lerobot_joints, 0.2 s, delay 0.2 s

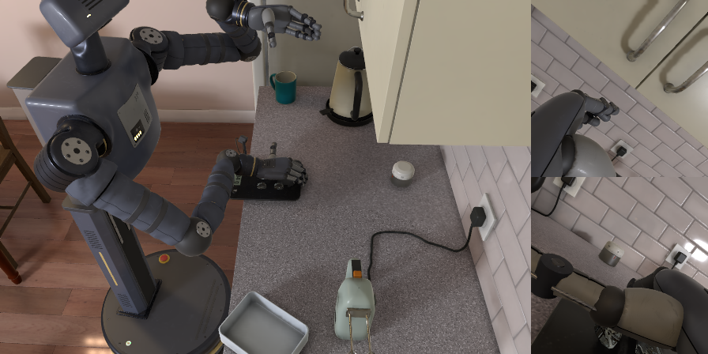R joints 46 0 -95 88 -28 -82 98, 506 150 2, 58 14 -80, 80 5 59, 42, tips 123 13 42, 22 69 125, 5 70 127, -13 69 122, -27 80 109. L joints 63 43 -21 139 39 -89 124, 497 149 486, 61 -77 -19, -79 -61 -5, 96, tips 15 12 123, 21 -106 124, 4 -106 125, -13 -107 122, -28 -104 102. Torso joints 777. Camera 641 -809 1014, -16 68 -72, 98 20 -4
{"right_j1.pos": 45.6, "right_j2.pos": 0.2, "right_j3.pos": -94.6, "right_j4.pos": 87.8, "right_j5.pos": -28.5, "right_j6.pos": -81.9, "right_j7.pos": 98.0, "right_grip.pos": 43, "right_thumb_x.pos": 122.6, "right_thumb_y.pos": 13.0, "right_thumb_z.pos": 41.9, "right_index_x.pos": 21.8, "right_index_y.pos": 68.8, "right_index_z.pos": 124.8, "right_middle_x.pos": 5.1, "right_middle_y.pos": 70.4, "right_middle_z.pos": 127.3, "right_ring_x.pos": -12.6, "right_ring_y.pos": 69.2, "right_ring_z.pos": 122.3, "right_little_x.pos": -27.3, "right_little_y.pos": 80.1, "right_little_z.pos": 109.1, "left_j1.pos": 63.1, "left_j2.pos": 43.3, "left_j3.pos": -21.1, "left_j4.pos": 139.0, "left_j5.pos": 39.3, "left_j6.pos": -89.0, "left_j7.pos": 124.3, "left_grip.pos": 100, "left_thumb_x.pos": 15.0, "left_thumb_y.pos": 12.0, "left_thumb_z.pos": 123.1, "left_index_x.pos": 21.1, "left_index_y.pos": -105.6, "left_index_z.pos": 124.2, "left_middle_x.pos": 4.0, "left_middle_y.pos": -106.2, "left_middle_z.pos": 125.3, "left_ring_x.pos": -12.6, "left_ring_y.pos": -106.9, "left_ring_z.pos": 121.5, "left_little_x.pos": -28.2, "left_little_y.pos": -104.4, "left_little_z.pos": 102.2, "t1.pos": 777.4}

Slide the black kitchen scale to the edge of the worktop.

{"right_j1.pos": 44.8, "right_j2.pos": 0.8, "right_j3.pos": -95.2, "right_j4.pos": 90.1, "right_j5.pos": -29.5, "right_j6.pos": -83.3, "right_j7.pos": 97.4, "right_grip.pos": 22, "right_thumb_x.pos": 122.6, "right_thumb_y.pos": 13.1, "right_thumb_z.pos": 41.7, "right_index_x.pos": 18.9, "right_index_y.pos": 60.3, "right_index_z.pos": 124.8, "right_middle_x.pos": 2.5, "right_middle_y.pos": 60.5, "right_middle_z.pos": 123.6, "right_ring_x.pos": -12.6, "right_ring_y.pos": 64.2, "right_ring_z.pos": 119.3, "right_little_x.pos": -27.0, "right_little_y.pos": 80.1, "right_little_z.pos": 109.1, "left_j1.pos": 63.1, "left_j2.pos": 43.3, "left_j3.pos": -21.1, "left_j4.pos": 139.0, "left_j5.pos": 39.3, "left_j6.pos": -89.1, "left_j7.pos": 124.3, "left_grip.pos": 100, "left_thumb_x.pos": 15.0, "left_thumb_y.pos": 12.0, "left_thumb_z.pos": 123.1, "left_index_x.pos": 21.1, "left_index_y.pos": -105.6, "left_index_z.pos": 124.2, "left_middle_x.pos": 4.0, "left_middle_y.pos": -106.2, "left_middle_z.pos": 125.3, "left_ring_x.pos": -12.6, "left_ring_y.pos": -106.9, "left_ring_z.pos": 121.5, "left_little_x.pos": -28.2, "left_little_y.pos": -104.4, "left_little_z.pos": 102.2, "t1.pos": 777.3}
